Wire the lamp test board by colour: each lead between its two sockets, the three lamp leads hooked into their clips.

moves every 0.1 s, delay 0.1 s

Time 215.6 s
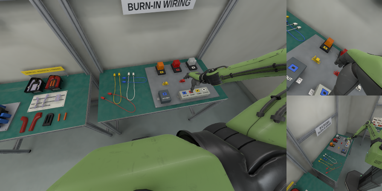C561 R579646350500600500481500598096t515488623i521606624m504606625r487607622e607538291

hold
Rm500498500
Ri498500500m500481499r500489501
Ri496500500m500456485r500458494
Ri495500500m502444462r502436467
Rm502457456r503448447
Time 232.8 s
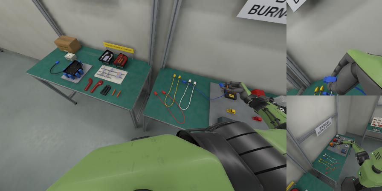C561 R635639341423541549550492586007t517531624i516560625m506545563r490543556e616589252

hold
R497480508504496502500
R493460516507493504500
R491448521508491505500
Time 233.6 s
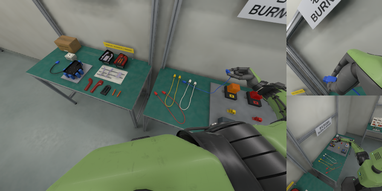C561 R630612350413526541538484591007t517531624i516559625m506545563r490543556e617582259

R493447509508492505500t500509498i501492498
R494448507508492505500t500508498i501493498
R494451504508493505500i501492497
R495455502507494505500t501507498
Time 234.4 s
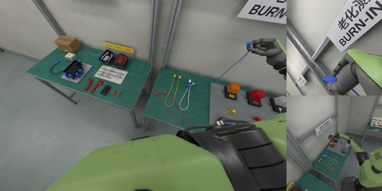C561 R626572354404507526523468592006t517531624i516559625m506545563r490543556e619571266

R496472499504496503500t501507498i501493497
R497475499504497503500t500507498
R497477499504497502500
R497480498503497502500t500510498i501491498
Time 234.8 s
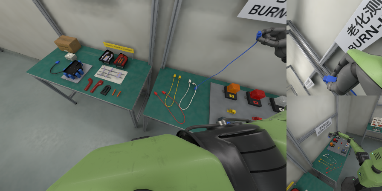C561 R624561353402502522520464591007t517531624i516559625m506545563r490543556e619569267

R497483498502498502500t501512497i502489497
R498489499502499501500t501513496i502487496
Rt501514495i502485494
R500499500500500500500t501509498i501490497
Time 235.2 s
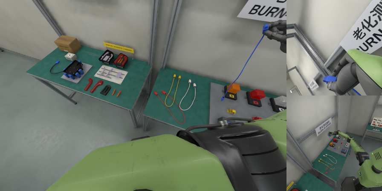C561 R624556352402500520518461590006t517532624i516559625m506545563r490543556e619567268

R500500500t500506498i501492497
Rt500507498i501493498
hold
hold
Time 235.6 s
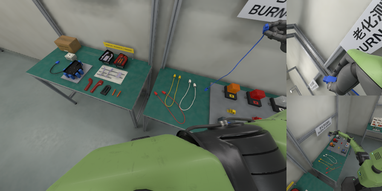C561 R624556352402500520518462591007t517531624i516559625m506545563r490543556e619567268

hold
hold
hold
hold
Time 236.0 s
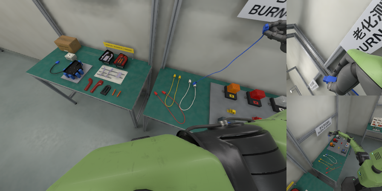C561 R624557352402500520518462591007t517531624i516559625m506545563r490543556e619567268

hold
hold
hold
hold
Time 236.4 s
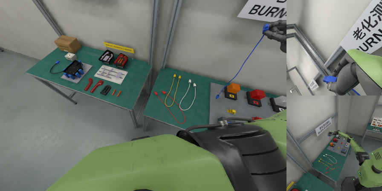C561 R624557352402500520518462591007t517531624i516559625m506545563r490543556e619567268

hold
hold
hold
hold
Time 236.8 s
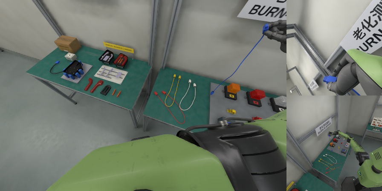C561 R624557352402500520518462591007t517531624i516559625m506545563r490543556e619567268

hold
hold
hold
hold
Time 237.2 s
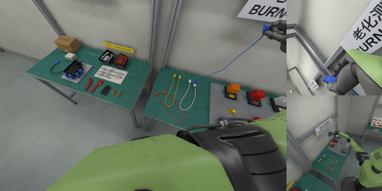C561 R624557352402500520518462591007t517531624i516559625m506545563r490543556e619567268

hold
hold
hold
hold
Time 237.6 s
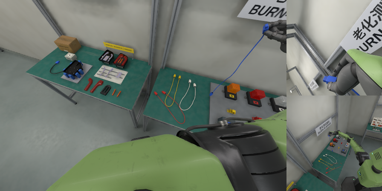C561 R624557352402500520518462591007t517531624i516559625m506545563r490543556e619567268

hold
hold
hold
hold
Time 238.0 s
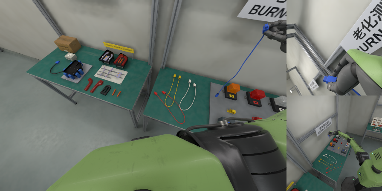C561 R624557352402500520518462591007t517531624i516559625m506545563r490543556e619567268

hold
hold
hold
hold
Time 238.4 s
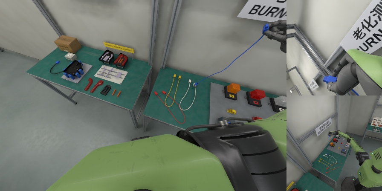C561 R624557352402500520518462591007t517531624i516559625m506545563r490543556e619567268

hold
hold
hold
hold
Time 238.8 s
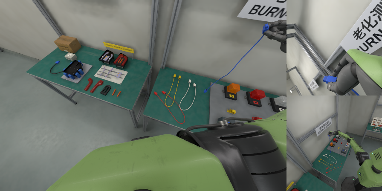C561 R624557352402500520518462591007t517531624i516559625m506545563r490543556e619567268

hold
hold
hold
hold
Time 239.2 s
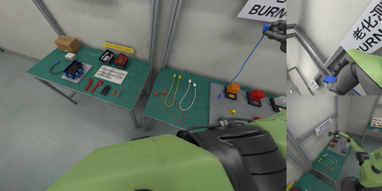C561 R624557352402500520518462591007t517531624i516559625m506545563r490543556e619567268

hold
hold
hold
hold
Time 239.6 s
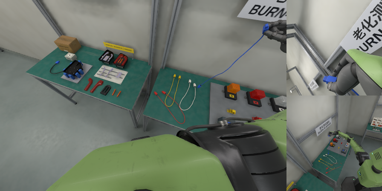C561 R624557352402500520518462591007t517531624i516559625m506545563r490543556e619567268

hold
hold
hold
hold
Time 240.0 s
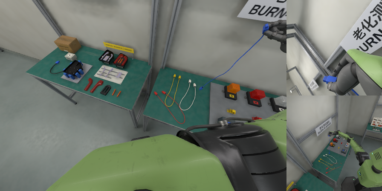C561 R624557352402500520518462591007t517531624i516559625m506545563r490543556e619567268

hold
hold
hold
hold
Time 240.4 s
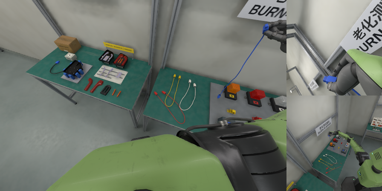C561 R624557352402500520518462591007t517531624i516559625m506545563r490543556e619567268

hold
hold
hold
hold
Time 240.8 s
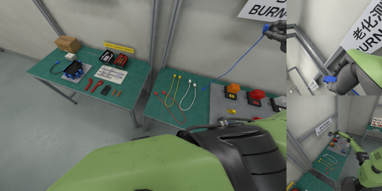C561 R624557352402500520518462591007t517531624i516559625m506545563r490543556e619567268

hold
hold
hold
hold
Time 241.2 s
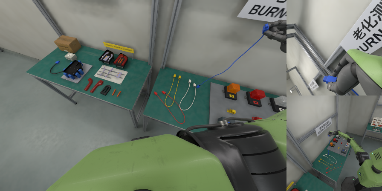C561 R624557352402500520518462591007t517531624i516559625m506545563r490543556e619567268

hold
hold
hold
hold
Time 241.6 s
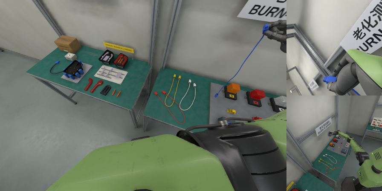C561 R624557352402500520518462591007t517531624i516559625m506545563r490543556e619567268

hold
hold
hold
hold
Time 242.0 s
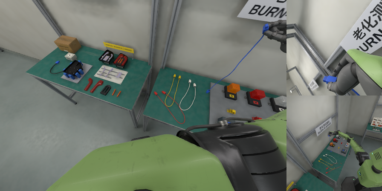C561 R624557352402500520518462591007t517531624i516559625m506545563r490543556e619567268

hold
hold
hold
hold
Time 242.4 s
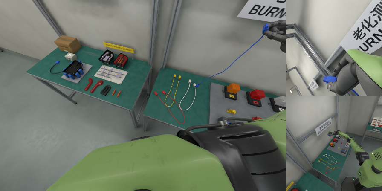C561 R624557352402500520518462591007t517531624i516559625m506545563r490543556e619567268

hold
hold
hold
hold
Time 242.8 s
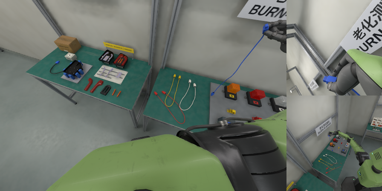C561 R624557352402500520518462591007t517531624i516559625m506545563r490543556e619567268

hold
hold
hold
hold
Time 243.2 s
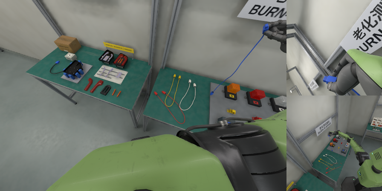C561 R624557352402500520518462591007t517531624i516559625m506545563r490543556e619567268

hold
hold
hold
R496505501499499502500
